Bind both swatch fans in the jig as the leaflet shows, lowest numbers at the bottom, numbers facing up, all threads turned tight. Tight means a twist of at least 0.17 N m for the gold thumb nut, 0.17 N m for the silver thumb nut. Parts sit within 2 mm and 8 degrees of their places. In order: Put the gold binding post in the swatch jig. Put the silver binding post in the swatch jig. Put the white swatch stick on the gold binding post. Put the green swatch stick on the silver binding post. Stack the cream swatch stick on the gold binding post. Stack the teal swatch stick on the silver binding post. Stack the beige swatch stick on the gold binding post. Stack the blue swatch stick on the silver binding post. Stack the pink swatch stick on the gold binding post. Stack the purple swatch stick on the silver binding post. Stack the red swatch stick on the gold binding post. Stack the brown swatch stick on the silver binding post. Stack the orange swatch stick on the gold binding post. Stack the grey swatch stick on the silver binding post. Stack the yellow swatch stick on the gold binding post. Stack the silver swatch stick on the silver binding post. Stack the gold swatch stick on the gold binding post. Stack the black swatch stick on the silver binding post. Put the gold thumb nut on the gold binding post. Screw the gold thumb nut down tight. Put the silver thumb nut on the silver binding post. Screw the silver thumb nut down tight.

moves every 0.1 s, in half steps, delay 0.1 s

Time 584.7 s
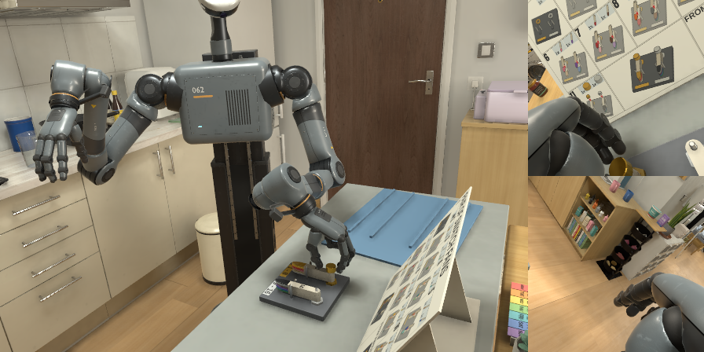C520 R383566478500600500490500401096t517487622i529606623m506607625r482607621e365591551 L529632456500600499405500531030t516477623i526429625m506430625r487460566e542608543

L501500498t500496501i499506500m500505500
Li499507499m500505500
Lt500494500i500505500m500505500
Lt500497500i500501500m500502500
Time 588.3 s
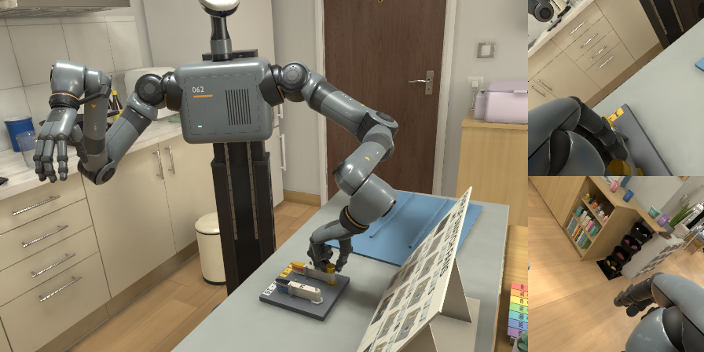C520 R383566478500600500490500401096t517487622i529606623m506607625r482607621e365591551 L530632457500600500584500446014t517469623i525439624m506436624r486457556e573572523

L501500498500494500500t500499500i500500501m500501500
L502498501498458499500t500501500i500499500m500499500
L501498503498420499500t500501500i500499500m500498500
L503500505499402502500t500502499i500498499m500498499
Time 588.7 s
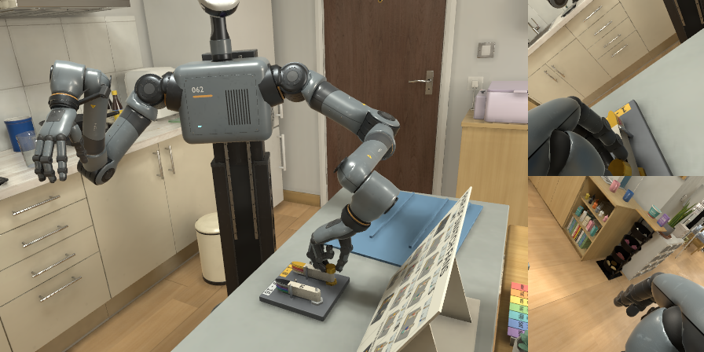C520 R383566477500600500490500401096t517487622i529606623m506607625r482607621e365591551 L530632456501600500590499457017t517470623i525437625m506435624r486457556e575572526

L503498505499398502500t500502500i500497500m500498500
L501498504499398502500t500505500i501493500m500495500r500501504
L497500501497398501500r500502506
L495500503497402501500r500502508
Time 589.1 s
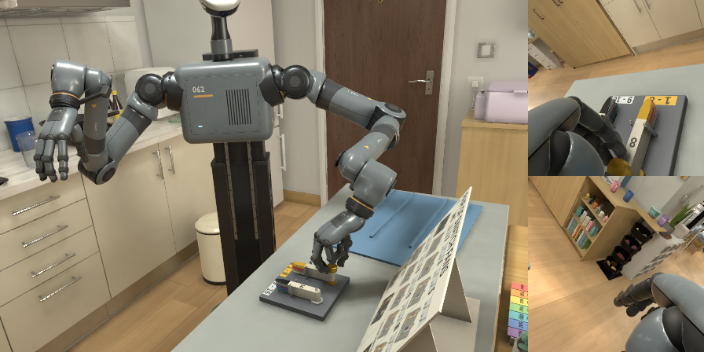C520 R383566478500600500490500401096t517487622i529606623m506607625r482607621e366591551 L531632458501600501593499538026t516474623i525432625m506430624r487458558e585570543

L492500504499406502500t500502500
L493500502499404502500m500501500r500500504
L494500500497402501500r500500502e462586547
L496500501496400499500
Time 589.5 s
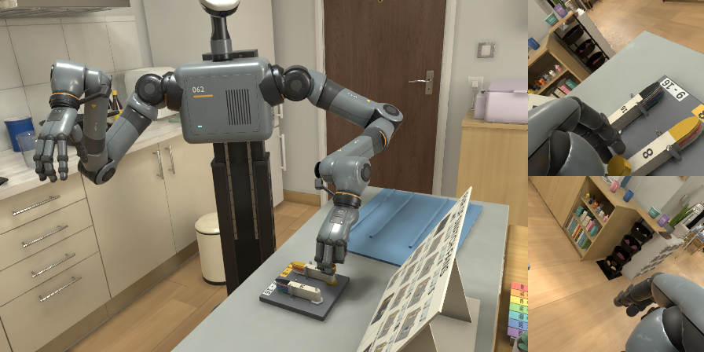C520 R383566478500600500490500401096t517487622i529606623m506607625r482607621e366591551 L530632458500600501545499589030t516476623i526430625m506429624r487460566e587573554

L496500499498396499500r500500501
L497498497498396499500
L497500497499398497500
L497500497501398498500e414558454
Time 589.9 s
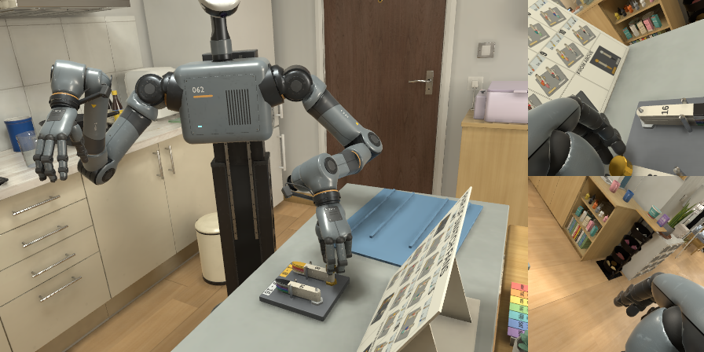C520 R383566478500600500490500401096t517487622i529606623m506607625r482607621e365591551 L529632457499600500472500596030t516477623i526430625m506430624r487460567e573593558

L497500497500398500500
L497498497501396498500
L499500497501400498500
L497500497501432498500
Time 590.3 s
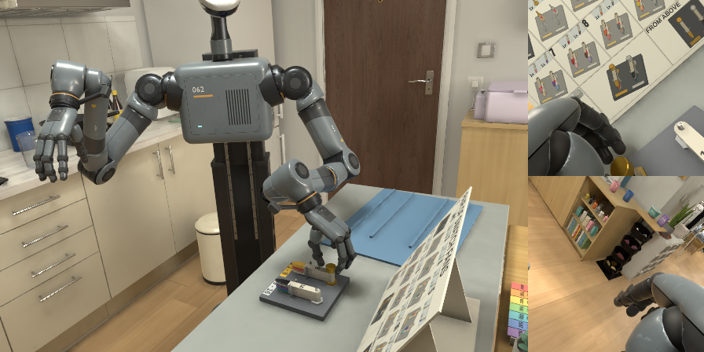C520 R383566478500600500490500401096t517487622i529606623m506607625r482607621e365591551 L529632457499600500413499550030t516477623i526430625m506430624r487460567e553604548

L498500499501472498500
hold
hold
Lt500499500i500501500m500501500
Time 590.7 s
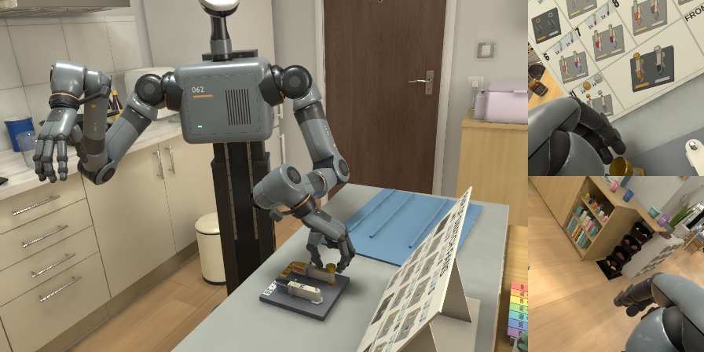C520 R383566478500600500490500401096t517487622i529606623m506607625r482607621e365591551 L529632457500600499405500531030t516477623i526430625m506430624r487460567e544606542

L501500498t500496500i500505500m500504500
hold
L501500498i500505500m500504500
Lt500497500i500505500m500504500
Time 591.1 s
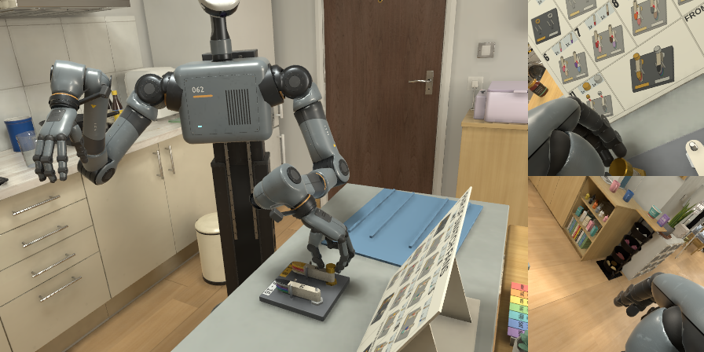C520 R383566478500600500490500401096t517487622i529606623m506607625r482607621e365591551 L529632456500600500405500531023t516473623i525434625m506433624r487460567e544606542

L500500500500504500500m500504500
L499502502500528500500t500497500e533494515
L499502502500556500500t501495499i500503499m500502499
L501502504500568500500t502481494i499510496m500508496r500500497
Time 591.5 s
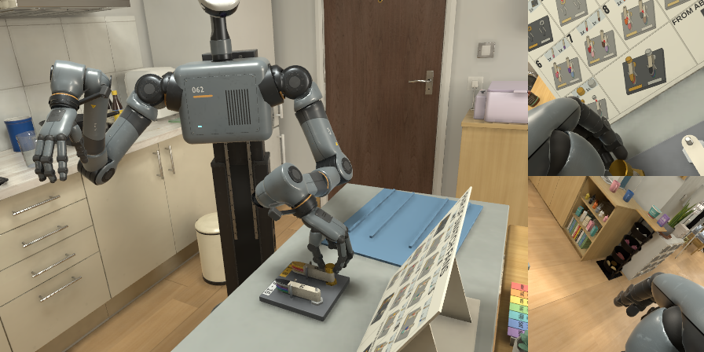C520 R383566477500600500490500401096t517487622i529606623m506607625r482607621e366591551 L529632456500600500410500544018t516472623i525437625m506437624r487460567e547606543

L501500504500570500500t504469488i499516494m500514494
L499500502500570500500t503470487i499516494r500500497e568470538
L499500502500570500500t503471488m500515494r500500497
L501500503500570500500t502473489r500500497
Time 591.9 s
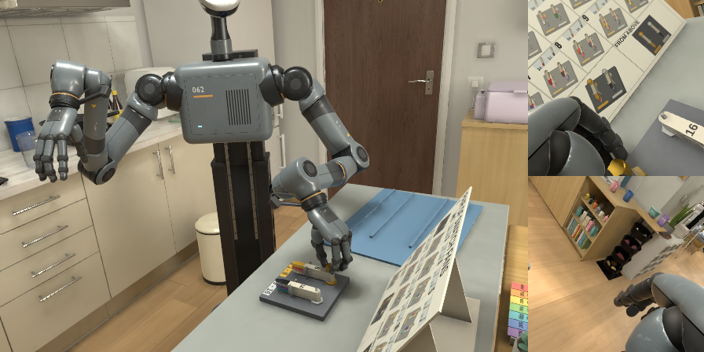C520 R383566478500600500490500401096t517487622i529606623m506607625r482607621e366591551 L529632457501600500444500583014t518468622i525439624m506437624r487460564e561601552

L501500503499570502500t502475490i499515495m500515493r500500497
L501500503499570502500t501478492i499513496m500512495r500500497
L501500503500570500500t501481494i499511497m500511496
L502500501500570500500t500484495i499509497m500509496r500499497e555438505
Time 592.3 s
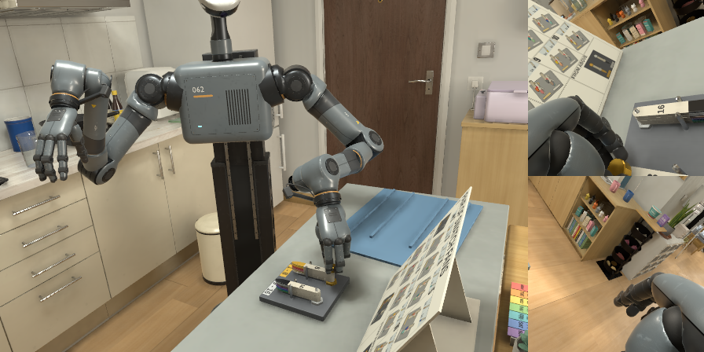C520 R383566478500600500490500401096t517487622i529606623m506607625r482607621e366591551 L529632457501600500486500599014t517468623i525439624m506437624r487459560e574592558

L502500501499570502500t500486496i499508498m500508497
L504500501499570502500t500488496i500507498m500507497
L504500501500570500500t501489497i500506498m500506498r500499499
L504502501502570501500t501490497
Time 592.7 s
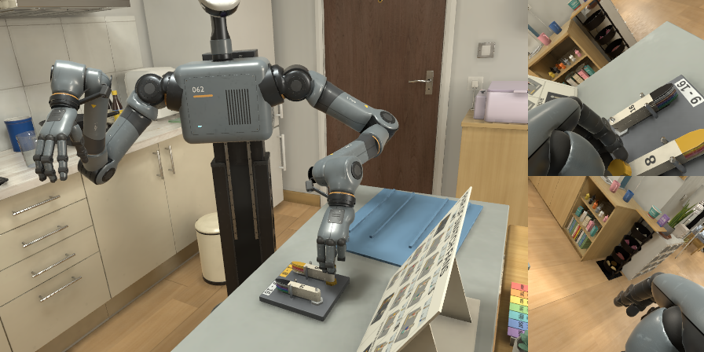C520 R383566478500600500490500401096t517487622i529606623m506607625r482607621e366591551 L529632458501600500544500590015t516469623i525439625m506437624r487458557e584579557

L503502499502570501500t501488497m500507498r500499499
L504502499502570501500t501486496i500507498m500508497e505466458
L504500499502568501500t501484495i499508497
L503500499502570501500
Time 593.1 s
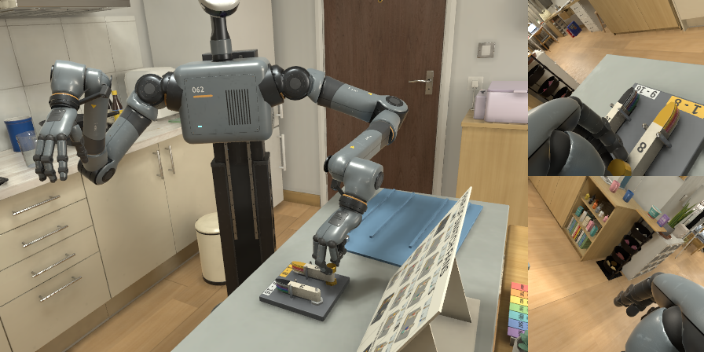C520 R383566478500600500490500401096t517487622i529606623m506607625r482607621e365591551 L529633458501600500583499556015t517470623i525439624m506437624r486457556e589567548

L503500499500570500500
L501500498499570502500m500509497
L501500498502572501500
L501500498503570499500t501483494m500509496
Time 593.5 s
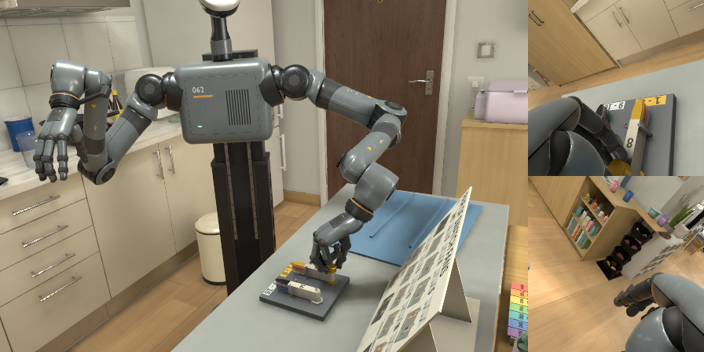C520 R383566478500600500490500401096t517487622i529606623m506607625r482607621e365591551 L530633457500600499599500514015t517470623i525439624m506437624r486457556e585568539

L501500498503570499500
L499500497502570501500
L499500497500566500500
L499500497500542500500t501481494i499509497m500510496
